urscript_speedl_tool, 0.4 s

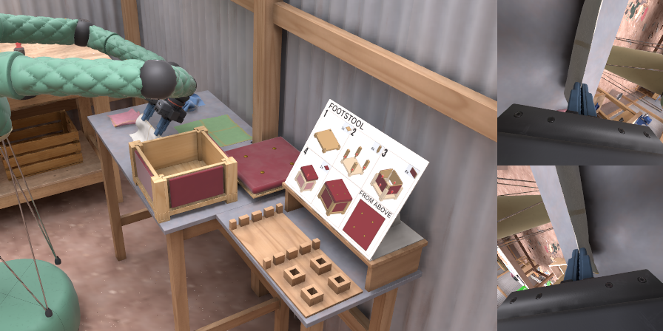R -338 1019 1859, -51 82 -28, 72 58 39, 2. L -406 1019 1980, -51 81 -28, -72 -58 -39, 2. Base. Camera 1103, 0 53 85, 100 -1 0

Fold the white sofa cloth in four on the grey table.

speedl(in_tool([0.000, 0.078, 0.010, 0.00, 0.00, 0.00]), a=5) # right
rq_move(255) # right
speedl(in_tool([0.000, -0.079, 0.009, 0.00, 0.00, 0.00]), a=5) # left
rq_move(252) # left
set_base([0.000, 0.000, 0.000])
